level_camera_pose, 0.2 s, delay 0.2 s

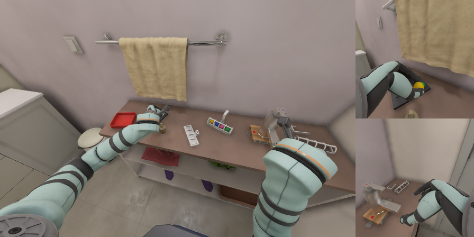R 324 334 192, 20 71 68, 96 1 -28, 40, tips 12 3 105, 13 75 105, 5 36 62. L -107 400 455, 42 70 57, 69 16 -70, 17, tips 13 -23 104, 18 -51 105, 3 -54 105. Base. Camera 520, -4 71 71, 100 6 0
R581584298520571568596501472040t500500500i500500500m500500500 L473600364542570557569516430017t500500500i500500500m500500500 B500500500

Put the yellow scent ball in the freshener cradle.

R581583298519571568596501472040 L497604360542570557569516430002t501493498i500505499m500503499
